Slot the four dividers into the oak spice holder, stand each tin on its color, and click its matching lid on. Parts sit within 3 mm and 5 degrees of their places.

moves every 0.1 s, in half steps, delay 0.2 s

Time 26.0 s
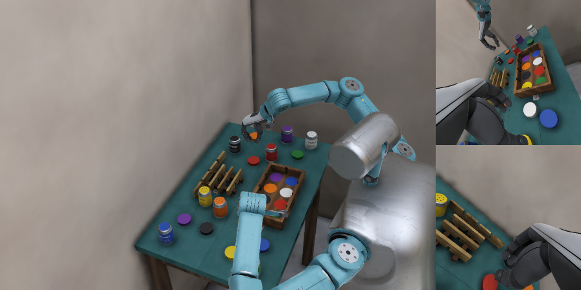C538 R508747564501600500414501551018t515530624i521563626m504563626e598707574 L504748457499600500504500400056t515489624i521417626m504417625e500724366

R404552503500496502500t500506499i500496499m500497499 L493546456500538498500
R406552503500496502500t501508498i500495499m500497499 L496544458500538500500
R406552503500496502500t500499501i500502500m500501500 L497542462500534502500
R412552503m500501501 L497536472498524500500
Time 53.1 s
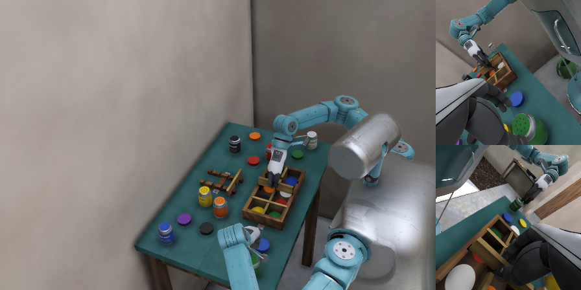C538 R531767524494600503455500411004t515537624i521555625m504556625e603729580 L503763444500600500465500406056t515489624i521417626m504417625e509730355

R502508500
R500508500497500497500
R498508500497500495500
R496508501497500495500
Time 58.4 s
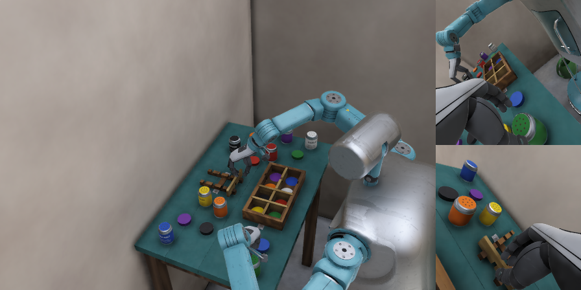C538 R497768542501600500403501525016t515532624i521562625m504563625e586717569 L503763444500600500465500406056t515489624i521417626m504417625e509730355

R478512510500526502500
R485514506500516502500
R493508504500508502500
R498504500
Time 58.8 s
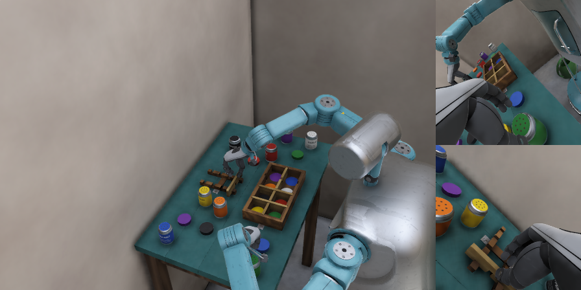C538 R493770543500600500409500542016t515532624i521562625m504563625e581718566 L503763444500600500465500406056t515489624i521417626m504417625e509730355

hold
hold
hold
R500516500
R500530500t500502500i500498500m500497500
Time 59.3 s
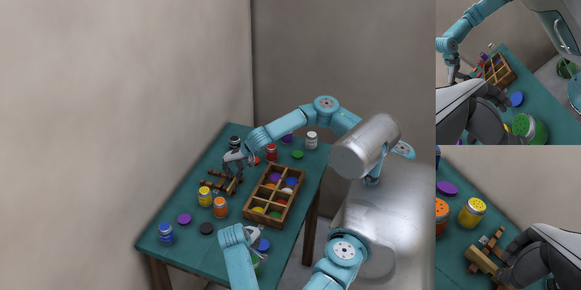C538 R492771544500600500410500544016t515532624i521562625m504563625e580718565 L503763444500600500465500406056t515489624i521417626m504417625e509730355

R500538500t500504500i500496500m500495500e496510499
R500534500i500496500m500495500e496508499
R500520500t500504500i500495500m500495500e496508499
Rt500504500i500495500m500495500
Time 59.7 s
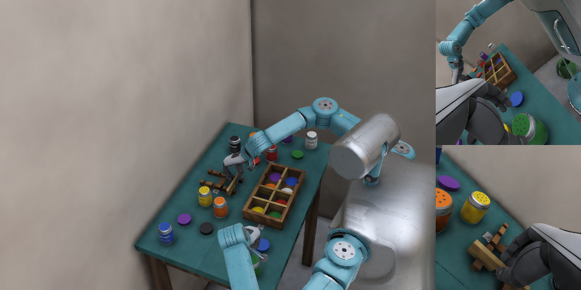C538 R492777544500600500410500544010t515534624i521560625m504559625e580720566 L503763444500600500465500406056t515489624i521417626m504417625e509730355

Rt500499500i500495500m500495500
Rt500502499i500499499m501499499
Rt500508497i500497498m501498498
Rt501514496i499495498m501498498
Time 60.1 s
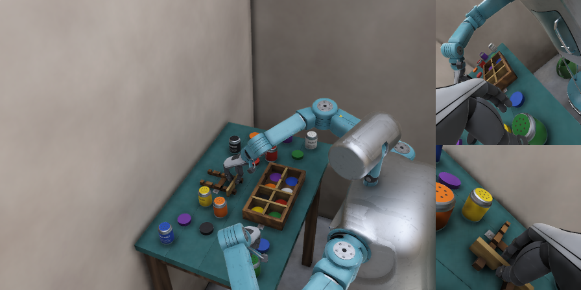C538 R492778544499600500410500544006t515534625i521555626m504555626e580721566 L503763444500600500465500406056t515489624i521417626m504417625e509730355

Rt501514495i499493497m500496498
Rt501512496
Ri500492497m500495498
R500496500
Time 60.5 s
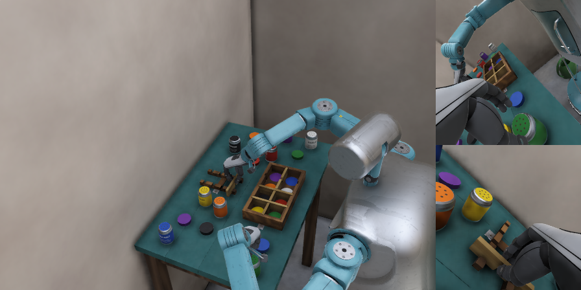C538 R492778544500600500410500544004t515537624i521556625m504556625e580721566 L503763444500600500465500406056t515489624i521417626m504417625e509730355

R500482500
R502462500
R508440500500492500500
R518430498500482498500
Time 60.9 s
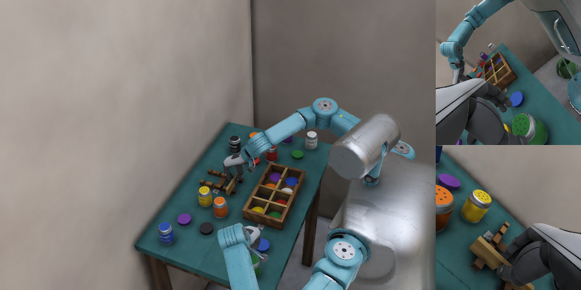C538 R492775544499600500410500544004t516537624i521556625m504556625e580720566 L503763444500600500465500406056t515489624i521417626m504417625e509730355

R530448497500472500500
R538476495500464500500
R540496496500460500500e545500530
R540500496500458500500
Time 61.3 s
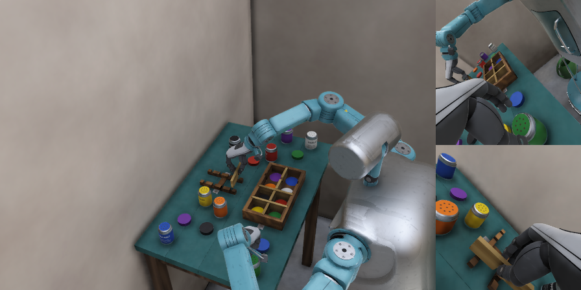C538 R498765543500600500404500527004t516537624i521556625m504556625e587716570 L503763444500600500465500406056t515489624i521417626m504417625e509730355

R540498496500458500500
R540498496500460500500
R540500496500460500500
R540500496500460498500
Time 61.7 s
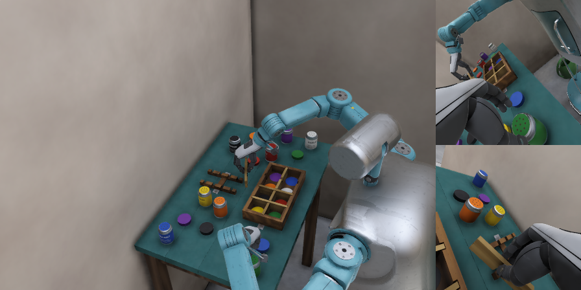C538 R506764542499600500400499498004t516537624i521556625m504556625e596718576 L503763444500600500465500406056t515489624i521417626m504417625e509730355

R540498496500460498500
R540498496500460500500
R542500496500460500500
R542500496500460500500
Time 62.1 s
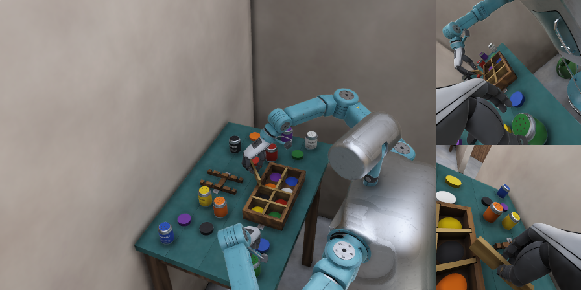C538 R515764541500600500405500469004t516537624i521556625m504556625e603721579 L503763444500600500465500406056t515489624i521417626m504417625e509730355

R540498496500458498500e520508507
R540498496500458498500
R540498496500460500500
R542500496500460500500
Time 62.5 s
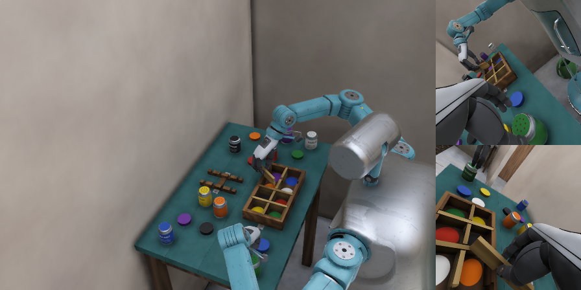C538 R523764541500600500418500443004t516537624i521556625m504556625e608724581 L503763444500600500465500406056t515489624i521417626m504417625e509730355

R540500496500460500500
R540498496500460500500
R538500497500460498500
R536502497500464498500
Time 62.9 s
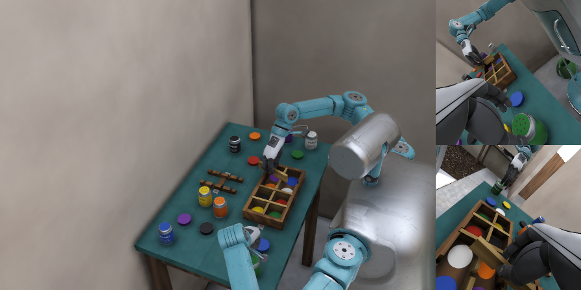C538 R531764540499600500435500424004t516537624i521556625m504556625e611726582 L503763444500600500465500406056t515489624i521417626m504417625e509730355

R526508498500474500500
R516512498500484500500e504502501
R508510498500492498500
hold
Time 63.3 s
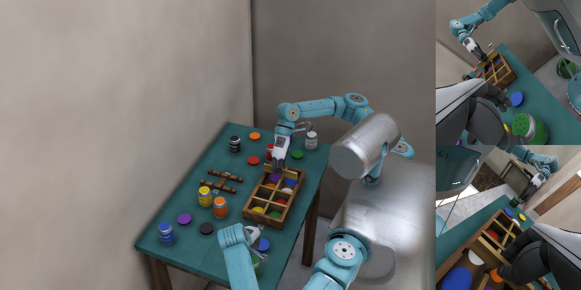C538 R538765539499600500454500411004t516537624i521556625m504556625e613729583 L503763444500600500465500406056t515489624i521417626m504417625e509730355

hold
hold
R500502500500500502500
R500502502501498504500
R500504502500498506500
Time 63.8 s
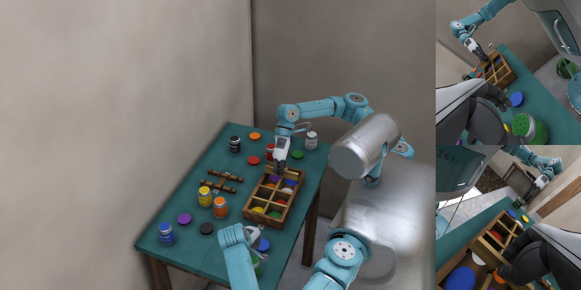C538 R538766539500600500456500410004t516537624i521556625m504556625e613729583 L503763444500600500465500406056t515489624i521417626m504417625e509730355

R500504500500498506500
R502504500499498504500
R502504500499498504500
R502504500499498504500
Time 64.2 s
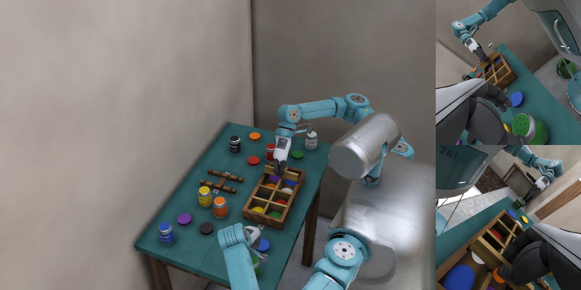C538 R538766539496600500457498410004t516537624i521556625m504556625e614729583 L503763444500600500465500406056t515489624i521417626m504417625e509730355

R500504502499500504500t502511496
R500506502
R500508500
R502508500
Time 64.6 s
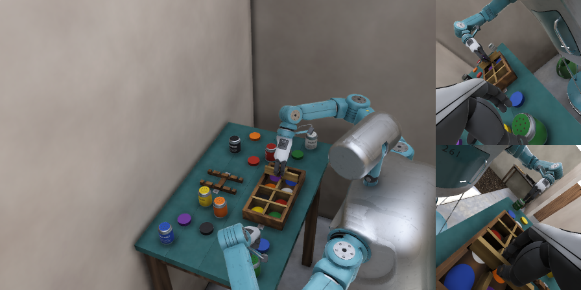C538 R538767540493600499457496410004t516537624i522556625m504556625e616731584 L503763444500600500465500406056t515489624i521417626m504417625e509730355

R502508500
R500508500500500498500
R498508500499498494500
R498508500496498493500
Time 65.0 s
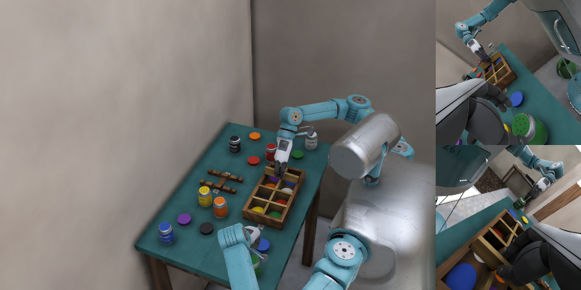C538 R538769539494600499457496410004t516537624i522556625m504556625e616731584 L503763444500600500465500406056t515489624i521417626m504417625e509730355

R498508500497500495500
hold
R500506500
hold
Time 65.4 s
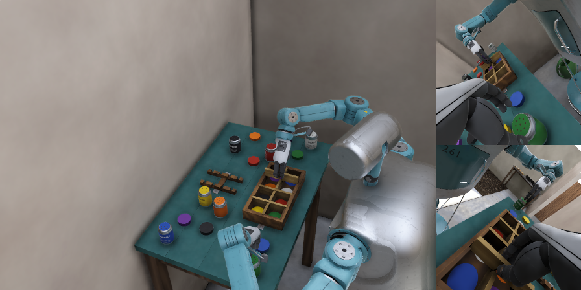C538 R538770539497600497458496409004t516537624i521556625m504556625e614732583 L503763444500600500465500406056t515489624i521417626m504417625e509730355

hold
hold
Rt501506499i499496499m500497499 L500510498
R500506500t500500501i500499500m500499500 L501520496
Rt500499500i500501500m500501500 L501532496
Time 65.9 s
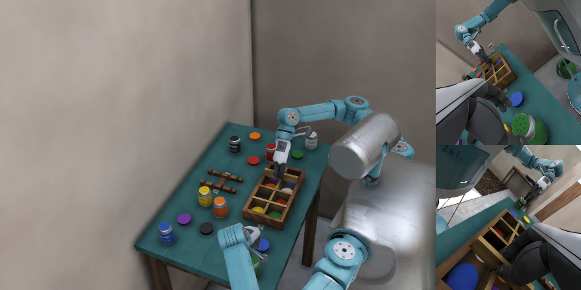C538 R538770539497600497458496409004t516537624i521556625m504556625e614732583 L503764444500600500465500406056t515489624i521417626m504417625e509730355

R500502502t500499499i500502500m500502500 L500538498t500498500i500502500m500503500
R500484500t500499499i500503500m500503500 L498534499t500495500i500505500m500505500
R500468500t500498500i500503500m500503500 L500524500m500505500
R502462501501500498500t500498500 L500514500t500496500i500505500m500505500
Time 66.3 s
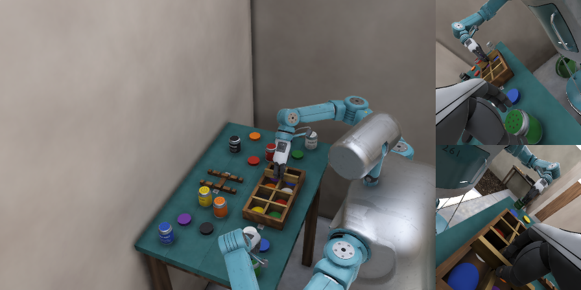C538 R538771540498600497458496409008t516535624i521558625m504557625e614732583 L503770443500600500465500406054t515488624i521418626m504419625e510731354

R503466503503502497500i500502500m500503500 Lt500496500i500505500m500505500
R503478505507502496500i500502500m500503500 Lt500501500i500505500m500505500
R504492507509502496500t500499500 Lt500498500i500502500m500501500
R506500507511502493500 Lt500492499i500504499m500501499
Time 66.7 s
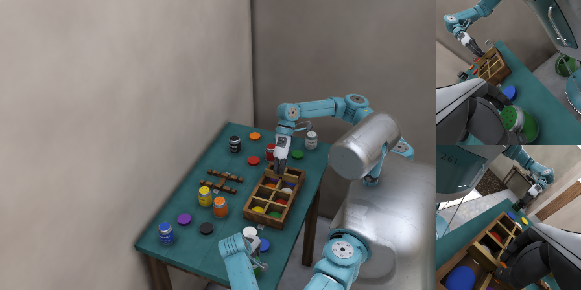C538 R539763540499600499457498410012t516533624i521560625m504561625e613728583 L503773443500600500465500406046t516485625i521424626m504424626e510731354

R506502507511502493500i500501500e498484499 Lt501485498i500506499m500501499
R505506505509502496500e498486499 Lt501485498i500507499m500503499
R503514505505502497500 L500496502t501485498i500509499m500505499
R503522503t499499501 L503484505m500506499
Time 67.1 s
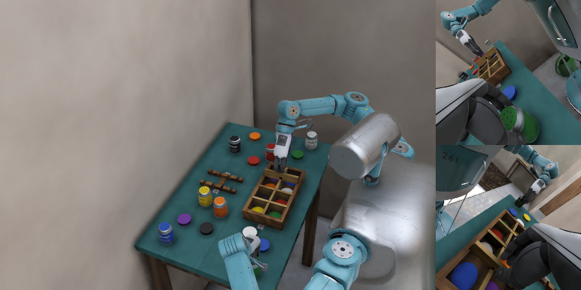C538 R540763542503600506456507411015t516532624i521562625m504562625e613726583 L503773443500600500465500406044t515483624i521424625m504424625e510731354

R500530502 L508468517
R500534500 L519456543
R500538502 L530452571e443482560
R500536502 L539458591e433478578
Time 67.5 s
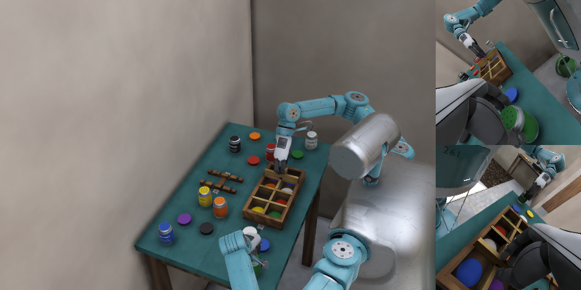C538 R540767542504600507455508411015t515531625i521561625m504562625e613728583 L504769446500600500465500406043t515483624i522424626m504425625e507730357

R502532501502498500500 L545468600e433472595
R500522500i499502501 L548476603e438474606
R502514501 L547478606e448468614
R503500503i500504502m500502501 L547478606e460466619
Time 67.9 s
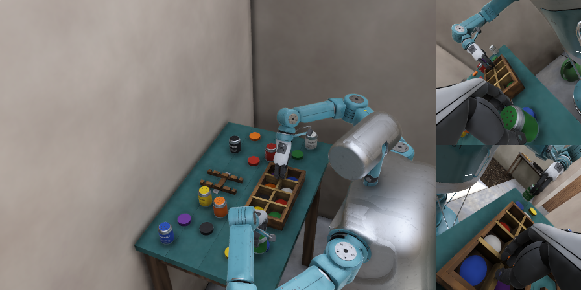C538 R540772542503600508456508411014t515531625i521560624m504561625e613730583 L512761465500600499465499406043t515483624i522424626m504425625e493725376

R501480506i500505502 L547480606e470468619
R501450514500502500500 L545486600e481474616
R506424525499504502500t500498500i500502500m500502500 L541492591e493476607
R511428553499506502500t500493500i500506499m500507500 L530506565
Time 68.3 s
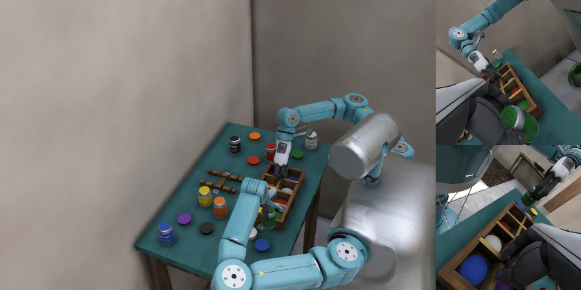C538 R540770543504600508456509411017t515531625i521564626m504563626e613728583 L522757486500600499465499406043t516483624i522424626m504425625e486718402

R516450581498508500500t500488500i500511499m500512500 L517518537
R518478599496510501500t500484500i500515500m500516500 L504516516
R522496606497512503500t500486500i500513500m500514500
R525508607499512502500e530506505
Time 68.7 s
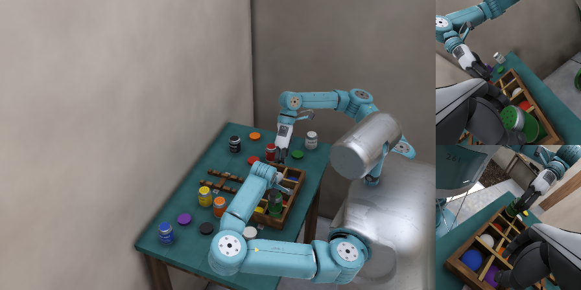C538 R543757556504600506451507413033t515523625i521572625m504571626e619725584 L527759498500600499465499406043t516483624i522424626m504425625e485717412

R523512608498512500500e521502503
R520510606498512500500e511502501
R520508606499512502500e502506500
R522510606499510502500e492504500
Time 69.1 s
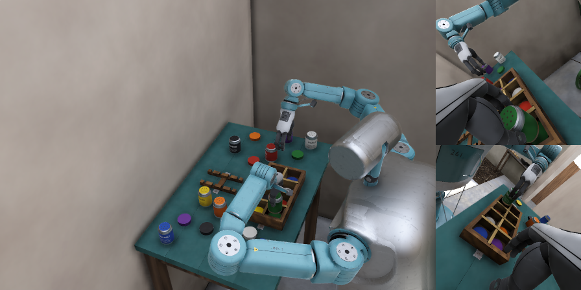C538 R547759578503600503444504417055t515512625i521582626m504583626e624726585 L527759499500600500465500406043t516483624i522424626m504425625e485718412

R522512604499510502500e485500498
R519514600499512502500
R516512589499510502500
R514516565500508500500
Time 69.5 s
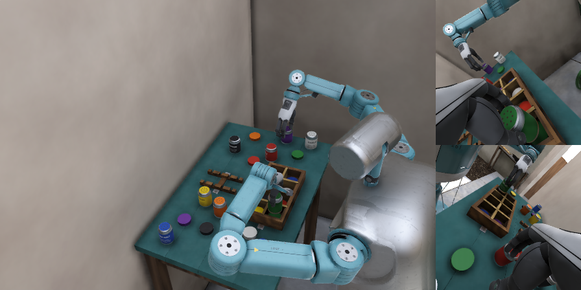C538 R551761600501600501438501422056t515511625i521582626m504583626e621727584 L527759499500600500465500406043t515483624i522424626m504425625e485718412

R506516540
R500510518502502500500
hold
R500500500
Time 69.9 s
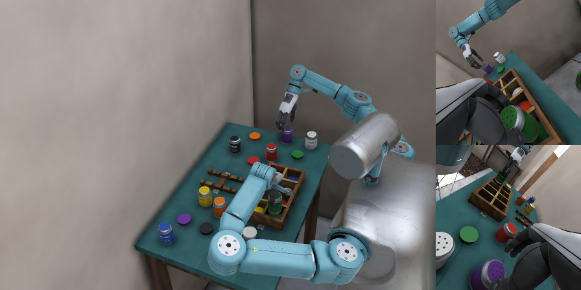C538 R554764612500600500434500425056t515511625i521582626m504583626e615727583 L527759499500600500465500406043t516483624i522424626m504425625e485718412

hold
hold
R500510498 L500510500
R500520498 L502524500
R500532498 L500536500
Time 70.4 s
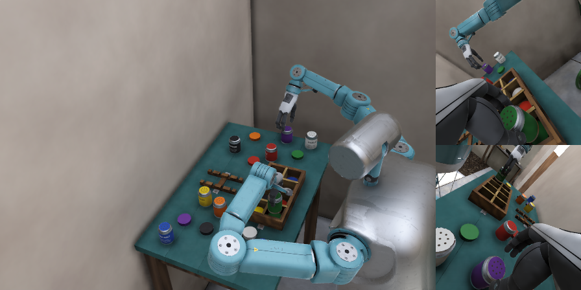C538 R554764612500600500434500425056t515511625i521582626m504583626e615727583 L527759499500600500465500406043t516483624i522424626m504425625e485718412

R500536500t500503500i500497500m500497500 L500542500t502486498i499510498
R502532500t500506500i500495500m500495500 L500538500
R500522500m500495500 L502528500t501490498i499507498m500504499
R500512500i500495500m500494500 L500516500t500496500i500502500m500501500
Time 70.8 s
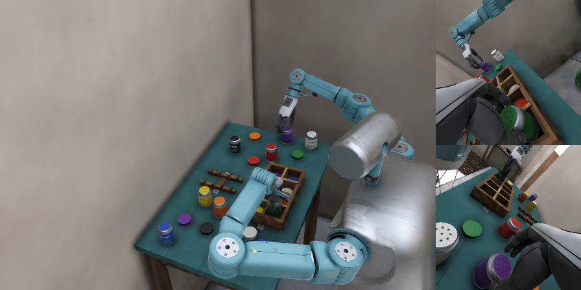C538 R554770612500600500434500425053t515513625i521581626m504582626e616731584 L527767498500600500465500406043t516483625i521425626m504425625e485722412

Rt500499500i500499500m500494500 L500508500t499500500i500499500m500499500
Rm500494500 Lt499501500i501498500m500498500
Rt501503499i500498499m500499499 L498500500t499501500i500498500m500498500
Rt501510498i500495499m500500499 L494488501t500502500i500498500m500497500
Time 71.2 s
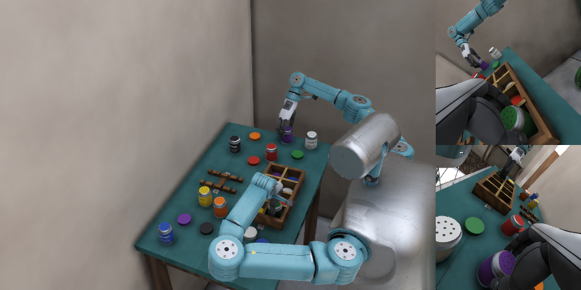C538 R554772612500600500434500425046t515515625i521577626m504575626e616731584 L527770499500600500465500406046t516485625i521423626m504424625e484724412

Rt501516498i500492499m500498499 L485474506t500503500i500497500m500497500e502484500
Ri500492499 L459466518500498500500t500504500i500495500m500495500e502482501
R500498500i500491499m500495499 L433468529i500496500e501492504
R500486500i500490499 L412478536500496500500e500502510
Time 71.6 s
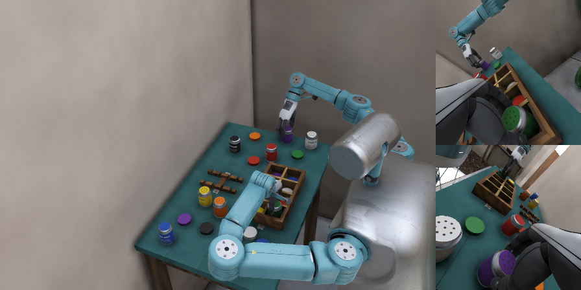C538 R554773612500600500434500425044t515517624i521577625m504575625e616731584 L526767499500600500465500406050t515486625i521421625m504421625e485722412

R499468496t500513498 L404490538500494500500e500508516
R495442489 L401496541500494500500e499510523
R492424477e504464499 L399498542500496500500e501510531
R485422454 L399498542500496500500e503508536
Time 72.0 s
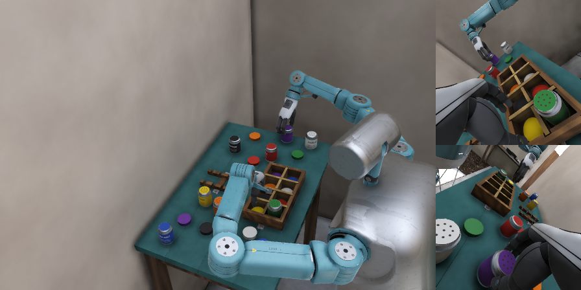C538 R554768611500600500434500425043t515517625i521576625m504575625e616729584 L507763507500600500468500405057t515489625i522417625m504418625e485722415

R479434431 L400498539500494502500
R473458414 L401500541500494502500
R469478407 L399500542500494502500
R467490401 L405502540
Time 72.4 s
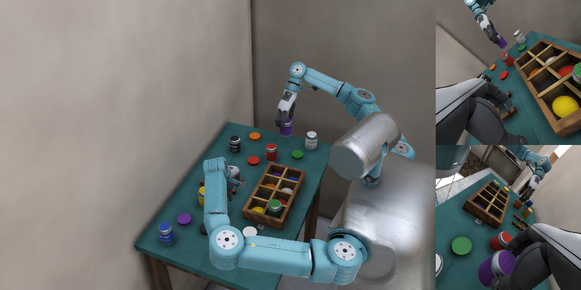C538 R550754600500600501434501425043t515517625i521576625m504575625e620724584 L486762515501600499471500404057t515489625i522417625m504418625e485724425

R469494399e506496500 L414504536502496501500
R469496399e502496500 L438506526502496501500
R467496399e489492499 L461508516
R467500399e483496498 L481508507
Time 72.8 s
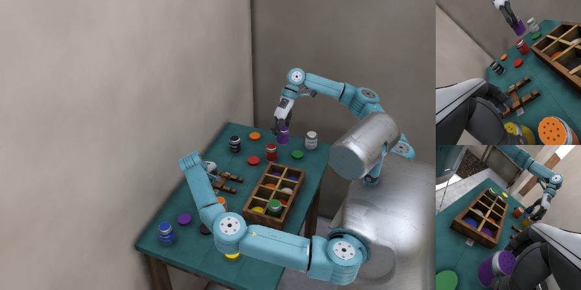C538 R544752580500600501434501425043t515517625i521576625m504575625e622724584 L467763523501600500474500404057t515489625i521417625m504418625e489726439

R467502401e479496497
R472516410e477502498
R475528426e477506498
R485534454e487510499
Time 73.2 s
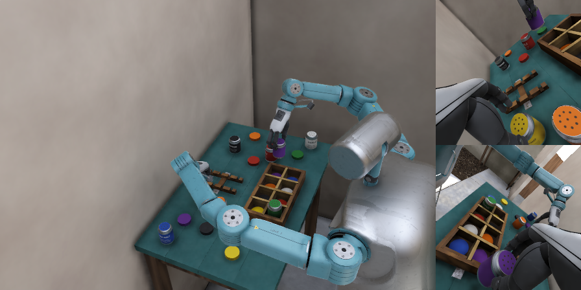C538 R537752559500600501434501425043t515517625i521576626m504575625e618723584 L464764524501600500474501403057t515489625i521417625m504418625e490726441

R493528479e498508500
R499516494498500500500
hold
R500500500
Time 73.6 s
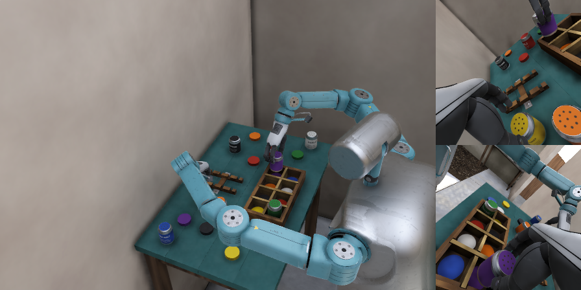C538 R534758551500600501434500425043t515517625i521576626m504575625e616724583 L464764524500600500474500403057t515489625i521417625m504418625e490726441

hold
R500500500
R500506500 L500506500
R499516502 L500514500
R499530502500500498500 L498526500
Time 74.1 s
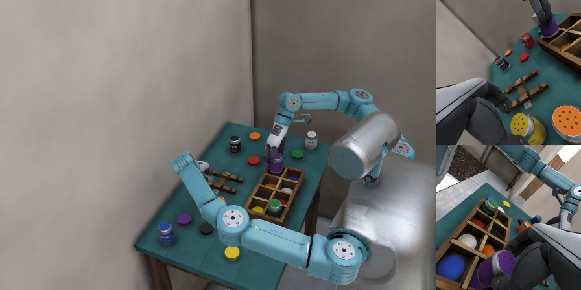C538 R534759551500600500434500425043t515517625i521576626m504575625e616725583 L463764524500600500474500403057t515489625i521417625m504418625e490726441

R499540502 L498534500
R500542500 L500534500t500494500i500505500m500505500
R500534500t502513498i499490498 L502528500
R500522500t501507499i499495499m500498499 L500516500i500505500m500505500
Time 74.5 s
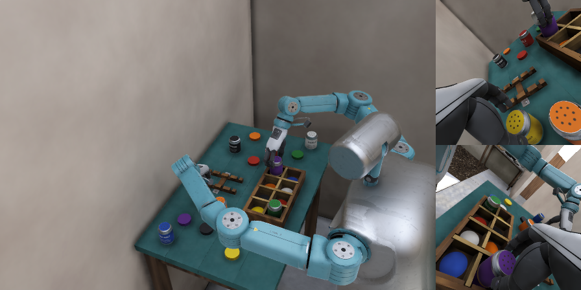C538 R534766551501600500434500425043t515517625i521576626m504575625e617728584 L463770524500600500475500403057t515489625i521417625m504418625e490730441

R500510500t499500500i501500500m500499500 L500508500t500496500i500505500m500505500
R500504500t500499500i500501500m500501500 Lt500496500i500505500m500505500
Rt500499500i500502500m500502500 Lt500501500i499500500m500505500
R500492500t500498500i500502500m500503500 Lt500498499i500502499m500501499
